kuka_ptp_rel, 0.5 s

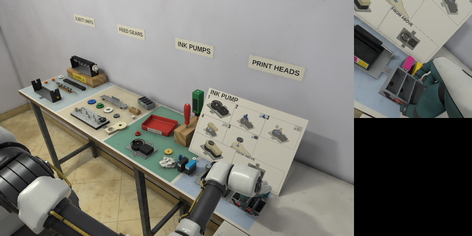R joints 13 60 93 55 -66 8, 489 -541 84, 0 0 -100, 100 -9 0, 31, tips 17 17 124, 15 81 125, 6 45 63, -10 42 56, -22 42 51. Torso joints 343. Base. Camera -117 -680 803, 68 48 -55, 56 -83 -2

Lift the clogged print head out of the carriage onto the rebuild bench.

PTP_REL {A1 -0.57, A2 -4.19, A3 -3.57, A4 -2.78, A5 2.71, A6 -3.15}
GRIP(15.8)
